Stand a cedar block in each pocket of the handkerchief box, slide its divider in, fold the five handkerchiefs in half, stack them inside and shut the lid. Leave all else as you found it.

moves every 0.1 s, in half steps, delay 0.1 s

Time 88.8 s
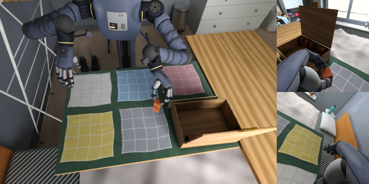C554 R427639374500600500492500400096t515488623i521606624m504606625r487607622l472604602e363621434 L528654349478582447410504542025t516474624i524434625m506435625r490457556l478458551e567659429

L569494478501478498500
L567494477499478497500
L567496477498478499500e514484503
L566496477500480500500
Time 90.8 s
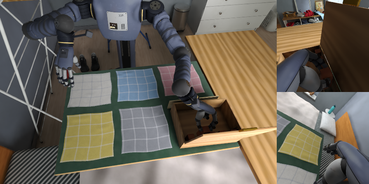C554 R427639374500600500492500400096t515488623i521606624m504606625r487607622l472604602e363621434 L576664320511582444401505487025t516474624i524434625m506435625r490457556l478458551e561648420

L500538494
L500532494
L499526496
L501520498
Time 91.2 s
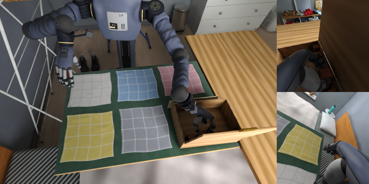C554 R427639373500600500492500400096t515488623i521606624m504606625r487607622l472604602e363621434 L576671319511582444401505488025t516474624i524434625m506435625r490457556l478458551e559651421

hold
hold
hold
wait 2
L500498500
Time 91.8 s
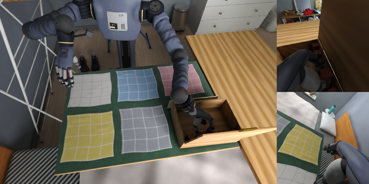C554 R427639373500600500492500400096t515488623i521606624m504606625r487607622l472604602e363621434 L576673319511582444401505488025t516474624i524434625m506435625r490457556l478458551e559652421

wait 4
L502500501500502500500
L502500501500504500500
L504502501500504500500
L502502501
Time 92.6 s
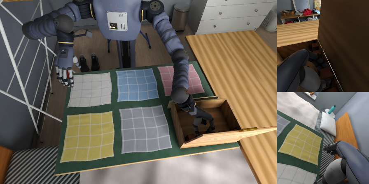C554 R427639374500600500492500400096t515488623i521606624m504606625r487607622l472604602e363621434 L577673319510582444401505489025t516474624i524434625m506435625r490457556l478458551e559652421

L499504502
L499508502
L500510500
L500510500
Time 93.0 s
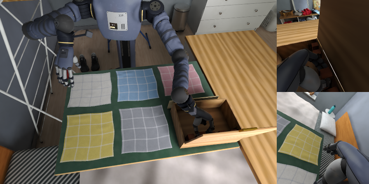C554 R427639374500600500492500400096t515488623i521606624m504606625r487607622l472604602e363621434 L577674319510582444401505490025t516474624i524434625m506435625r490457556l478458551e560653422

L500508500
L499508502
L499506502t500484496m500510496
hold
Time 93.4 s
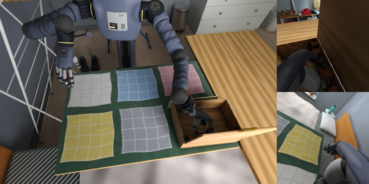C554 R427639374500600500492500400096t515488623i521606624m504606625r487607622l472604602e363621434 L577676319510582444401505490025t516474624i524434625m506435625r490457556l478458551e560654422

R500500500
L500500500
hold
Lt500487497i500505499m499508497
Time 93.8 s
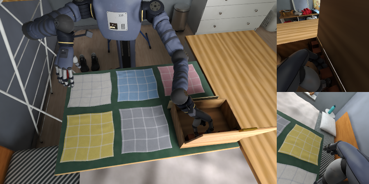C554 R427639374500600500492500400096t515488623i521606624m504606625r487607622l472604602e363621434 L577677319510582444401505490025t515475624i524434625m507435625r490457556l478458551e560654422

Lt500496499i500502500m500503499
Lt500501500i500499500m500499500
Lt500502500i500498500m500498500
Lt500502500i500497500m500497500
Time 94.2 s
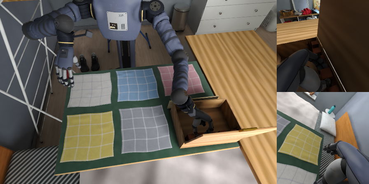C554 R427639374500600500492500400096t515488623i521606624m504606625r487607622l472604602e363621434 L577677319510582444401505490028t515476624i524433625m507434626r490457556l478458551e560654422

hold
Li500499500
Lt500499500
Lt500501500i500499500m500498500
L500496500
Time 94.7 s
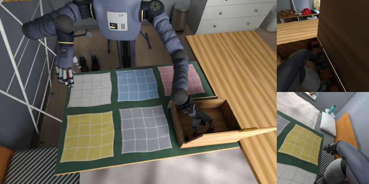C554 R427639374500600500492500400096t515488623i521606624m504606625r487607622l472604602e363621434 L577677319510582444401505490032t515478624i524431625m507432625r490457556l478458551e560654422

L502492501m500499500
L502486501m500498500r500501501l500500501
L499482502m500498500r500502502l500501502
L499478502i500499500r500503503l501502503
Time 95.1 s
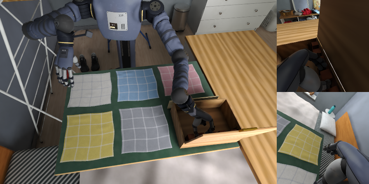C554 R427639374500600500492500400096t515488623i521606624m504606625r487607622l472604602e363621434 L577675319510582444401505490034t515478624i524430625m507430625r490457556l478458551e560653422

L499476502t500503500i500495500m500496500r500501506l501502503
L500470506r500501504l500501502
L498464512t500503500r500500503l500501505
L498464516r500500502
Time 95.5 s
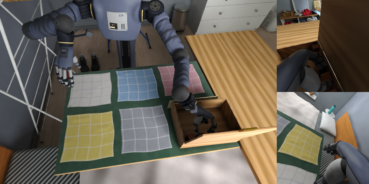C554 R427639374500600500492500400096t515488623i521606624m504606625r487607622l472604602e363621434 L577670320510582444401505490039t515480624i524426625m507426625r490460561l479461555e560652422

L497468516r500500502
L499480510r500500502
Lr500500502l501500501e508492503
Lr500500502
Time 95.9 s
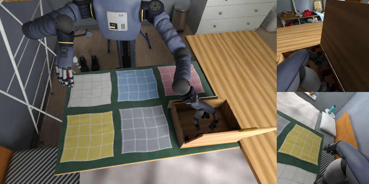C554 R427639374500600500492500400096t515488623i521606624m504606625r487607622l472604602e363621434 L576663322510582443401505490042t515482624i524425625m507425625r490460564l478461559e563651422

hold
L499502502500502500500t500496500i500504500m500505500
L500498506501506496500t500495500i500505500
L502496513503512492500t500495500m500505500
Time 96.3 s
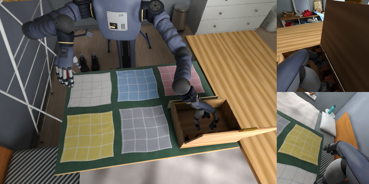C554 R427639374500600500492500400096t515488623i521606624m504606625r487607622l472604602e363621434 L576664322509582443401505490041t515481624i524426625m507426625r490460566l479461559e563650423

L503492520501518490500t500498500i500501500m500501500
L505492523502522488500t500493499i499503500m499504499r500500499l500499499
L506490525503524486500t500499500i500501500m500502500r500500501l500499500
L504490525503524484500t500493499i500504500m500504499r500500499l500500499
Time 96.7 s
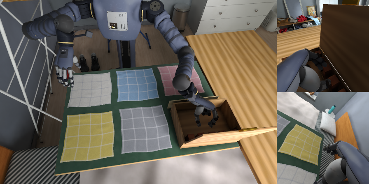C554 R427639374500600500492500400096t515488623i521606624m504606625r487607622l472604602e363621434 L577662326509582444401512502031t515476624i524430625m507431625r490460565l479461559e570652427

L503488527503526484500t500502500i500499500m500498500r500500501l500500501
L504488531505528485500i500499500
L505488534504530482500
L505488534504530482500
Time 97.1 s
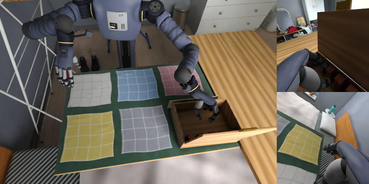C554 R427639373500600500492500400096t515488623i521606624m504606625r487607622l472604602e363621434 L578660332507583445405523521028t515474624i524431625m506431625r490460566l479461560e579653435

L505490534504530482500
L503492533504530482500
L503492535504530482500
L503492535504530482500
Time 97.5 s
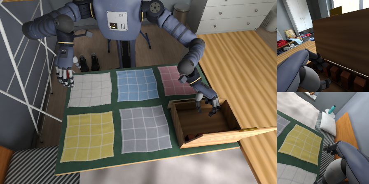C554 R427639374500600500492500400096t515488623i521606624m504606625r487607622l472604602e363621434 L578658339507584446416534542030t515475624i524430625m506430625r490460566l479461560e588651446

L503494535504528482500e541466551
L501498534503528484500
L502500537505528485500
L501504539505528485500
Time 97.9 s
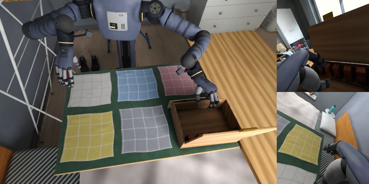C554 R427639374500600500492500400096t515488623i521606624m504606625r487607622l472604602e363621434 L579657347506584447432543560030t515476624i524430625m506430625r490460566l479461560e597644457

L501508540503528484500
L499512544504530482500
L498514548504530482500
L498518548504530482500
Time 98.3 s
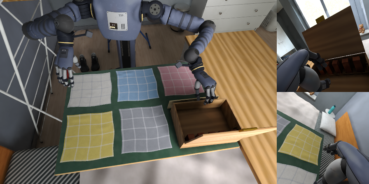C554 R427639374500600500492500400096t515488623i521606624m504606625r487607622l472604602e363621434 L579658355506585448452548574030t515476624i524430625m506430625r490460566l479461560e603635469

L499522546504528482500
L497522544503526484500
L497524539504522489500
L499526534503520491500
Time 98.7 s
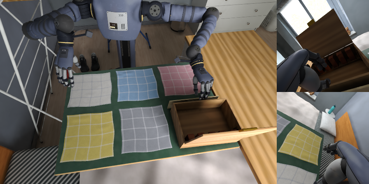C554 R427639374500600500492500400096t515488623i521606624m504606625r487607622l472604602e363621434 L578663365507586450475550583030t515476624i524430625m506430625r490460566l479461560e606622481

L500526525503514492500
L500526519502508494500
L498530512501504498500
L498534506
